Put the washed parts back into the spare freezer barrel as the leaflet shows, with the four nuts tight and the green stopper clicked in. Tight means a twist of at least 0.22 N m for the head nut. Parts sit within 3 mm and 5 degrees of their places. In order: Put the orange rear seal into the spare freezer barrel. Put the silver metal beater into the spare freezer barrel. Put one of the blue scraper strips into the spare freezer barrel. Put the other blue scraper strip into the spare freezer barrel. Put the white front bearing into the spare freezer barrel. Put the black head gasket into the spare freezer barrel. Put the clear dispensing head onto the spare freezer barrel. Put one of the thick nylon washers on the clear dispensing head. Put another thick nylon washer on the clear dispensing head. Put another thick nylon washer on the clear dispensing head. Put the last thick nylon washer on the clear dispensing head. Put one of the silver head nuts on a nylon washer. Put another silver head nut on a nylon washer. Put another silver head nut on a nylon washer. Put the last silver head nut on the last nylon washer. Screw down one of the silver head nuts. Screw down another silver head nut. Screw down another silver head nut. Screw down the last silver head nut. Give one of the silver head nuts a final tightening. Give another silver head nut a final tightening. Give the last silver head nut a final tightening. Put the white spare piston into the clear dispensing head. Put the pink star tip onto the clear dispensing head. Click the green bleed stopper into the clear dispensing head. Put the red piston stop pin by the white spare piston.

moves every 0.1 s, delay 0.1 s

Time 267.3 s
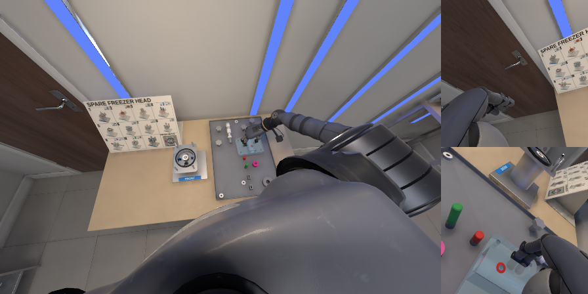C562 R543679356500600500401500486035t515522624i524572625m507573625r490541557l479540552e604590307 L359561261500600500549500413096t515512623i521394624m504394625r487393622l472396602e376569184 E471562

R486462495500484500500
R477460491500481500500t505541483r500501499l500501499
R469461488500480500500
R464464487500479500500
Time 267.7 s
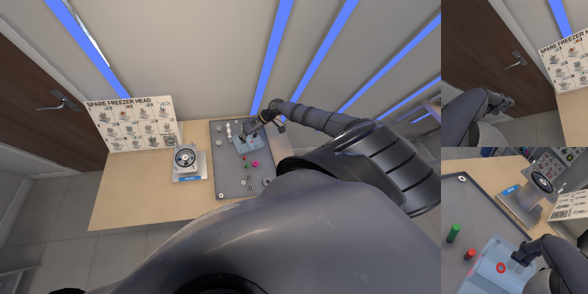C562 R535664353500600500407501462035t515522624i524572625m507573625r490542557l478542551e604586312 L359561261500600500549500413096t515512623i521394624m504394625r487393622l472396602e376569184 E471562

R460468486500479500500
R458471485499479500500
R457474484499479500500
R456476484500479500500
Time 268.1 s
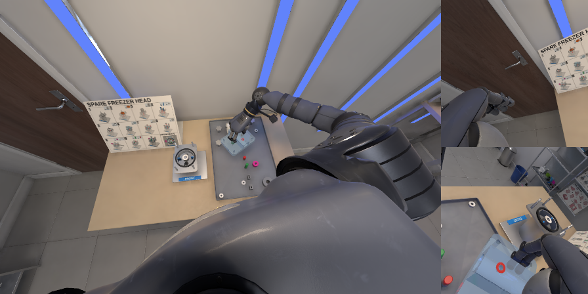C562 R518651347501600500424501435035t515522624i524572625m507573625r490542556l478542551e593590320 L359561261500600500549500413096t515512623i521394624m504394625r487393622l472396602e376569184 E471562

R455478484500479501500e462510521
R455479483499479501500e457508521
R455481483500479500500e453508519
R454483483500480500500e449506517
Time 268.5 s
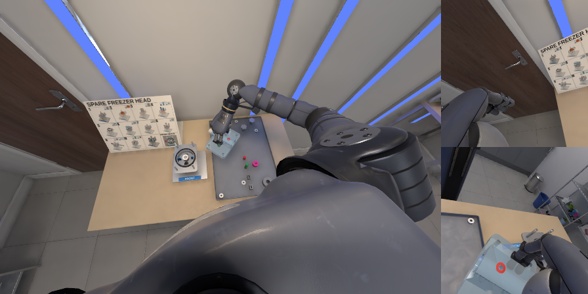C562 R498642340500600500449500414035t515522624i524572625m507573625r490542556l478542551e574594329 L359560261500600500549500413096t515512623i521394624m504394625r487393622l472396602e376569184 E471562

R453484482500480500500t506541484r500501499
R453486483500479500500
R452488482500479500500
R452490482500480500500
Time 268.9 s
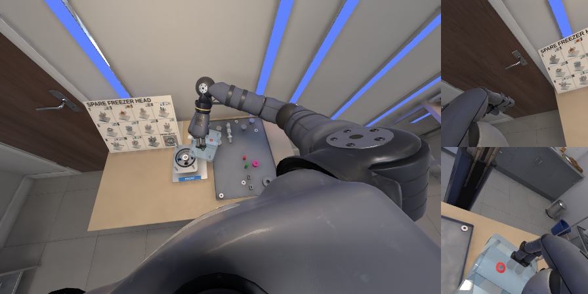C562 R475636331500600500483500402035t516522624i524572625m507572625r490543556l478542551e549595334 L359561261500600500549500413096t515512623i521394624m504394625r487393622l472396602e376569184 E471562

R455495483500480501500e444489504
R460501485500482501500e450485503
R474508490500487500500e465490499
R488514495500493500500e482495499
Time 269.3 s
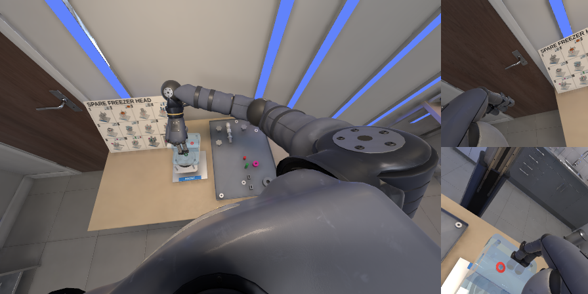C562 R459637325501600500509500400035t516522624i524572625m507572625r490543556l478542551e529590334 L359561261500600500549500413096t515512623i521394624m504394625r487393622l472396602e377569185 E471562

R497510498e494498500
Re499500500
R501498500500500501500
hold
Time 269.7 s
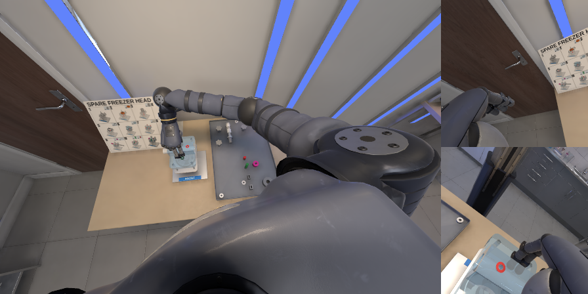C562 R457640325500600500511500401035t516522624i524572625m507572625r490543556l478542551e527590334 L359561261500600500549500413096t515512623i521394624m504394625r487393622l472396602e376569184 E471562

hold
hold
R500499499
R500500499501499501500
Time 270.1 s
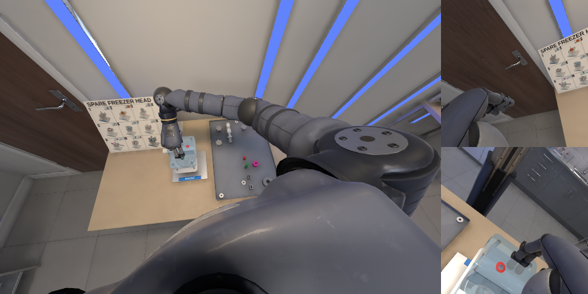C562 R457640325500600500511500401035t516522624i524572625m507572625r490543556l478542551e527590334 L359561261500600500549500413096t515512623i521394624m504394625r487393622l472396602e376569184 E471562

R500502499
R501503499
R500503499
R500503500
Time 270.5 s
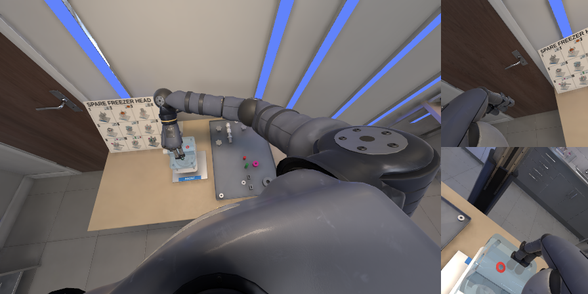C562 R457642325499600501512501401035t516522624i524572625m507572625r490543556l478542551e527591333 L359561261500600500549500413096t515512623i521394624m504394625r487393622l472396602e376569184 E471562

R500503500
R501503499
R500502499
R500502500
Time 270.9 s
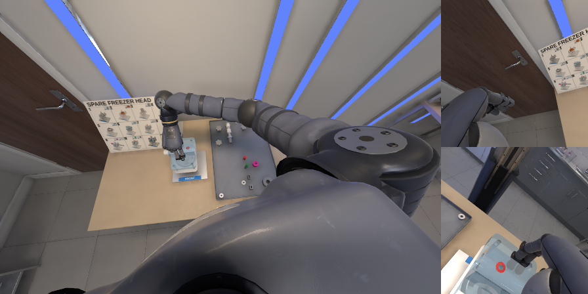C562 R457644324499600501512501401035t516522624i524572625m507572625r490543556l478542551e527591333 L359561261500600500549500413096t515512623i521394624m504394625r487393622l472396602e376569184 E471562

hold
hold
hold
hold
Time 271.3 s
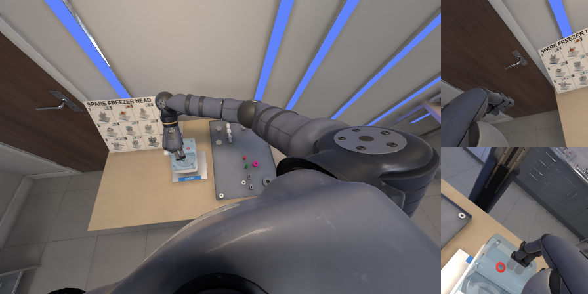C562 R457645325499600501512501401035t516522624i524572625m507572625r490543556l478542551e527591333 L359561261500600500549500413096t515512623i521394624m504394625r487393622l472396602e376569184 E471562

hold
R501498499
hold
R501498500
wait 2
R500504499
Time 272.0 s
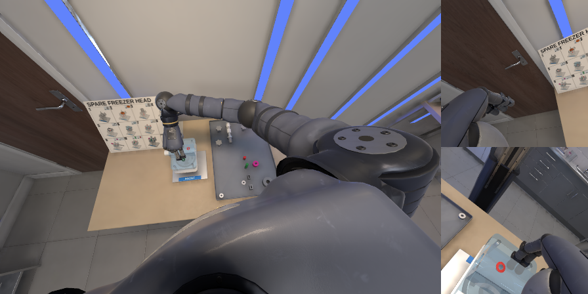C562 R457645325499600501512501401035t516522624i524572625m507572625r490543556l478542551e527591333 L359561261500600500549500413096t515512623i521394624m504394625r487393622l472396602e376569184 E471562

R500510499
R500511499
R500509500
R500506500
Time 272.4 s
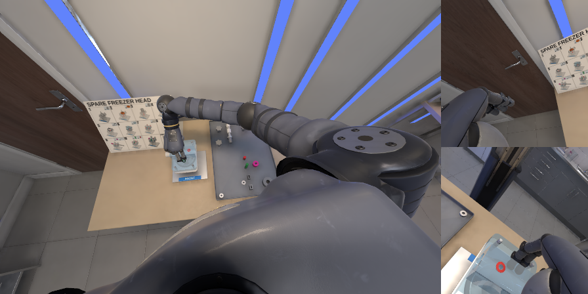C562 R457650325499600501512501401035t516522624i524572625m507572625r490543556l478542551e526593331 L359561261500600500549500413096t515512623i521394624m504394625r487393622l472396602e376569184 E471562

R501504500
R501501499
hold
hold
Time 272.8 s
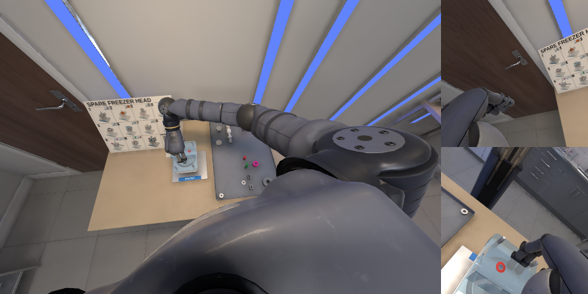C562 R457651324499600501512501401035t516522624i524572625m507572625r490543555l478542551e526593331 L359561261500600500549500413096t515512623i521394624m504394625r487393622l472396602e376569184 E471562

R500498500
R500500500t503532490i498484496m498484495
Rt501511498i499494499m499494499
Rt500499500i500501500m500501500
Rt500498500i500502500m501502500
Rt500498500i500504500m501504500
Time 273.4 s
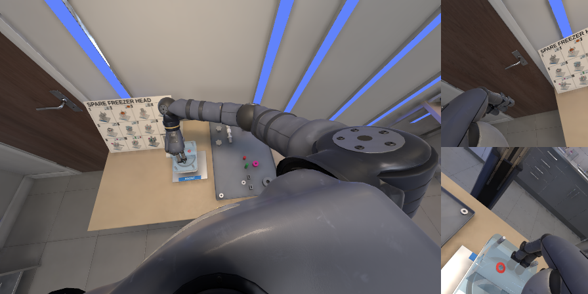C562 R457651325499600501512501401039t516519625i524573625m507573625r490543556l478542551e526593331 L359561261500600500549500413096t515512623i521394624m504394625r487393622l472396602e376569185 E471562

Rt500497500i500504500m500504500
Rt500495500i500504500m500504500r500499504l501498503
Rt500497500i500501500m499501500l500499503
Rt499500500r500498507l500499504
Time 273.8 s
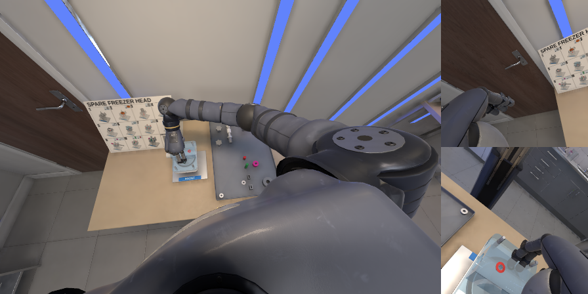C562 R457651325499600501512501401047t516515625i524578625m507578625r490542557l478541552e526593331 L359561261500600500549500413096t515512623i521394624m504394625r487393622l472396602e376569185 E471562

Rr500499503l500499502
Rm500499500l501497504
Rr500500502l501498503
Rl501499503
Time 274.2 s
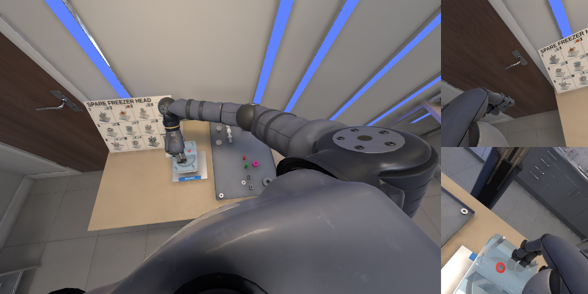C562 R457651325499600501512501401046t515516625i524577625m506577625r490541562l479539556e526593331 L359561261500600500549500413096t515512623i521394624m504394625r487393622l472396602e376569185 E471562

R500498500
R500491500r500500502l500500501
R500482500r500500502l500501501
R501477500
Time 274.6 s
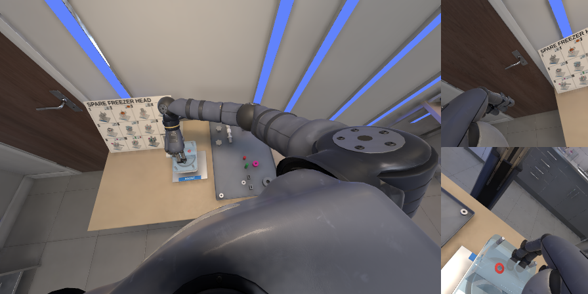C562 R457647325499600501512501401046t515516625i524577625m506577625r490541565l479539559e526592332 L359561261500600500549500413096t515512623i521394624m504394625r487393622l472396602e376569185 E471562

R501478500
R500486500
hold
hold
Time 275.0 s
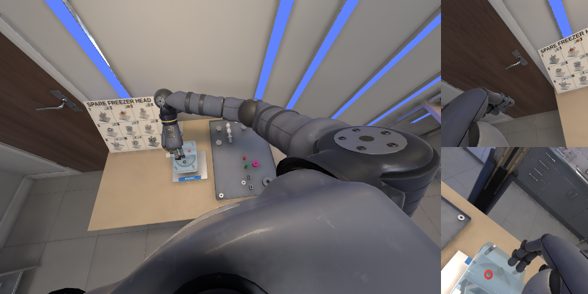C562 R457641325499600501512501401046t515516625i524577625m506577625r490541565l479539559e527591333 L359561261500600500549500413096t515512623i521394624m504394625r487393622l472396602e376569185 E471562

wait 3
R501500500i499501500m500499500
Rt500494501i498508502m499490495
Rt500483501i495519501m498475479
Rt500476499i494524499m499469460
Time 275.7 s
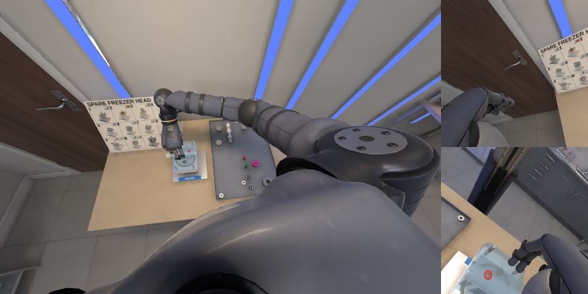C562 R457641325499600501512501401048t515513625i523582627m506571623r490541566l479539559e527591333 L359561261500600500549500413096t515512623i521394624m504394625r487393622l472396602e376569185 E471562

Rt501478497i494519496m501479461
Rt500486497i495510497m501491474
Rm501498487
Rm500499493
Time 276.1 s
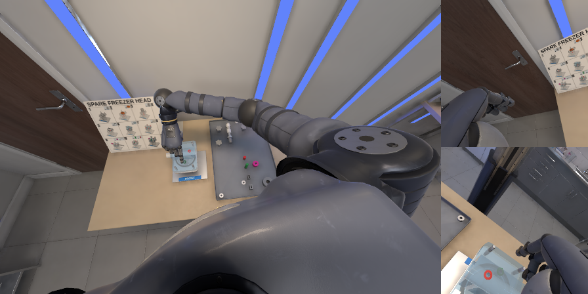C562 R457641325499600501512501401069t515489623i516603625m506544580r490541565l479539559e527591333 L359561261500600500549500413096t515512623i521394624m504394625r487393622l472396602e376569185 E471562

Ri500502499
hold
hold
hold
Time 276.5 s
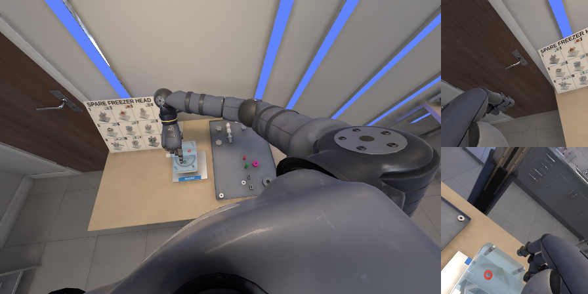C562 R457641325499600501512501401070t515487623i515602625m506543575r490541565l479539559e527591333 L359561261500600500549500413096t515512623i521394624m504394625r487393622l472396602e376569185 E471562

hold
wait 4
R505490498499501500500t501507502i500498501e507496505
R512481496499502500500t501516501i500490500
R527487492500504500500t500516499i500489500
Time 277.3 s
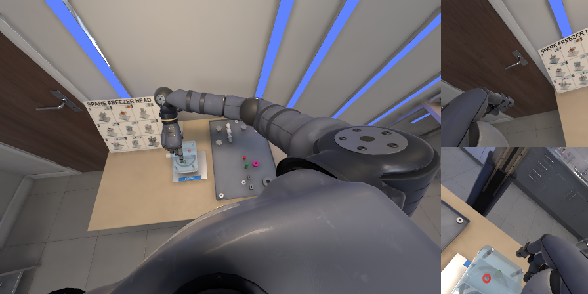C562 R460637324499600500510500401061t515494624i515598626m506543575r490541566l479539559e530590335 L359561261500600500549500413096t515512623i521394624m504394625r487393622l472396602e376569185 E471562

R541498487499505500500t500512496i500490496
R548508485499505500500t500509490i500489487
R549514485499505499500t501511485i501488483
R547518485499505499500t501511486i501490486
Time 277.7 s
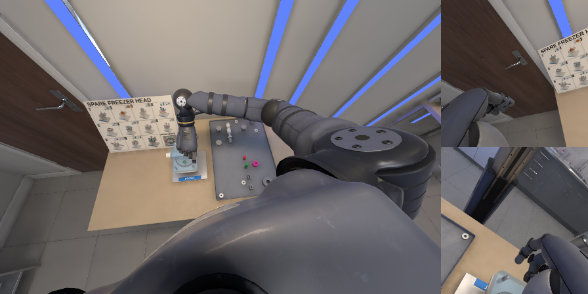C562 R479639318499600500503500400036t516511615i516580614m506543575r490541566l479539559e551594334 L359560261500600500549500413096t515512623i521394624m504394625r487393622l472396602e376569185 E471562

R545520485499504500500t501512491i501491493
R544523485499504500500t499503498i499499500
R544525486499504499500t500512497i501490497m501500497r500500498l500500498
R543526486499503499500t500503500i500497500m501500500r500500501l500500501
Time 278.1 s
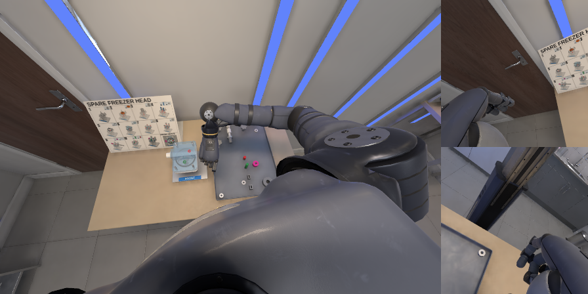C562 R499649311500600499496499400022t516521607i516573608m506543574r490541565l479539559e573595328 L359561261500600500549500413096t515512623i521394624m504394625r487393622l472396602e376569185 E471562

R542528486499503500500l500500501
R540531487499503500500t500496500i500499500m500500501r500500501
R538532488499503500500t501506498i502491497m500500498r500500498l500500498
R536535489t501500500i500501500m499500500r500499500l501500500
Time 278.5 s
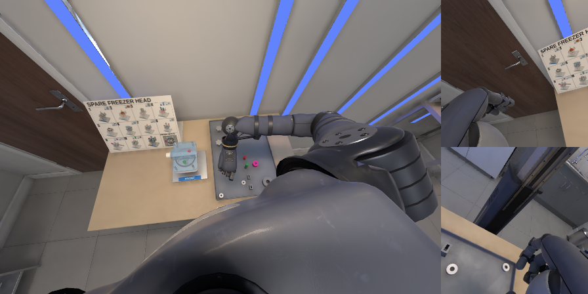C562 R516662306500600498492498400017t517523606i517567607m507543574r490541566l479539559e589593321 L359560261500600500549500413096t515512623i521394624m504394625r487393622l472396602e376569185 E471562

R533538489500502500500t500500501
R528541490500502500500t500497501i499506502r500500501l500500501
R523543493500502500500
R514539495
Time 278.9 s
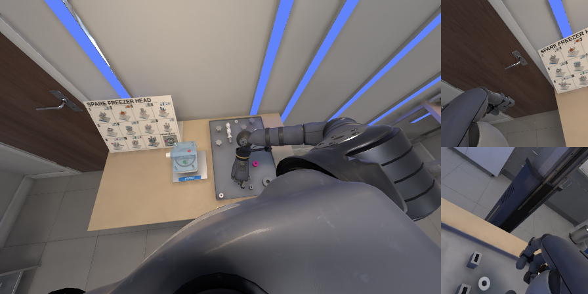C562 R529680302500600497489497401018t517524606i517571608m506543574r490540566l479539560e594594315 L359560261500600500549500413096t515512623i521394624m504394625r487393622l472396602e376569185 E471562

R507531498
R502517500
hold
R500500500
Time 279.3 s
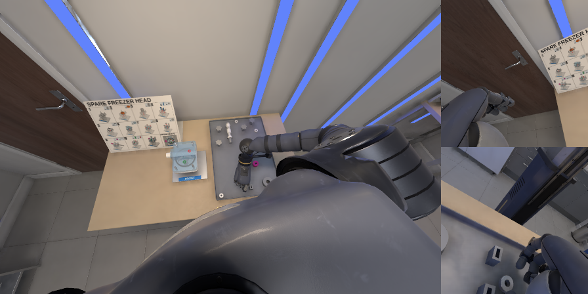C562 R531689301499600497489497401018t517524606i517571608m506543574r490540566l478539560e593597313 L359561261500600500549500413096t515512623i521394624m504394625r487393622l472396602e376569185 E471562

hold
R500501500
R499506499
R498512499t500501500
R499513499t500503499i500497499m501500499r500500499l500500499
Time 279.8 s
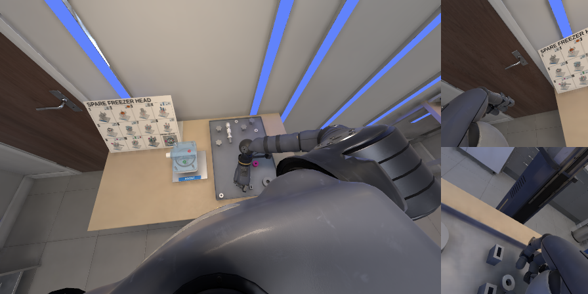C562 R530692301499600497489497401018t517524606i517571608m506543574r490540566l478539560e591599313 L359561261500600500549500413096t515512623i521394624m504394625r487393622l472396602e376569185 E471562

R500510500t500502500i500497500m501500500r500500501l501500500
R500506500i500498499r499500500
Ri500499500r500500501
Rt500501500i500498500r500500499
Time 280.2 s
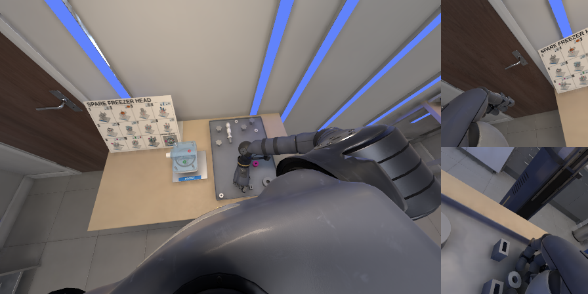C562 R530694301500600498489498401014t517526606i517567607m507543574r490540566l479539560e590600312 L359560261500600500549500413096t515512623i521394624m504394625r487393622l472396602e376569185 E471562

Rt500503499i501496499m500500497r500500497l500500497
Rt500504499i501496499
Rt500504499i500496499m500500497r500500497
Rt500503500i500497500m500500497r500500497l501500498
Rt500500501i500499501m499500503r500500503l500500503
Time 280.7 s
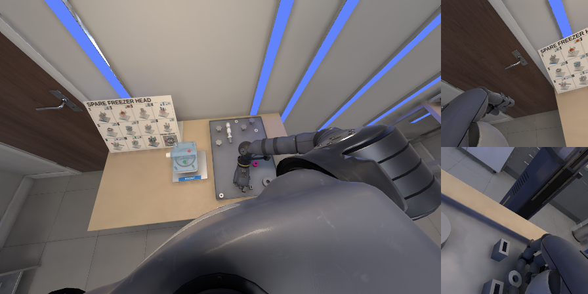C562 R530695301500600498489497401008t517530605i518563607m507543570r490540562l479539556e590600312 L359561261500600500549500413096t515512623i521394624m504394625r487393622l472396602e376569185 E471562

Rt500499501i500500501l500500503
Rt500501500i500498500m500500502r500501502l500500501
Rt500503499i500497499m500500497r500500497l501500497
R500500500t501504499i501495499r500500497l501500497
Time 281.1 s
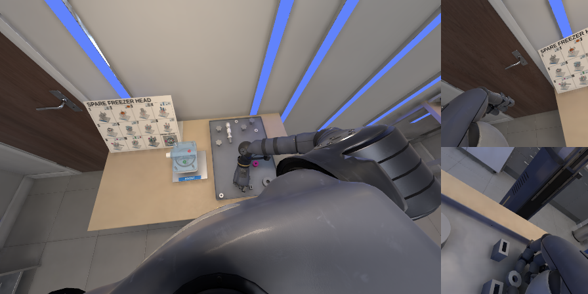C562 R530694301500600498489497401007t517530606i518563607m506543572r490540564l479539558e590600312 L359561261500600500549500413096t515512623i521394624m504394625r487393622l472396602e376569185 E471562

Rt501504499m500500497r500500497l501500497
Rm500500497r500500497l500500498
Rt500505498i500495498m500500497l500500498
Rm500500497r500500497l500500498
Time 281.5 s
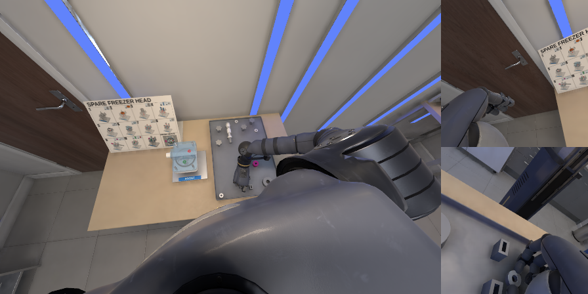C562 R530694301500600498489497401006t518531606i518562608m506543568r490540560l479539555e590600312 L359561261500600500549500413096t515512623i521394624m504394625r487393622l472396602e376569185 E471562

Rm500500497r500501497l500501498
hold
R500501500t500504499i501495498m500501498l500501498
Rm500501498r499501498
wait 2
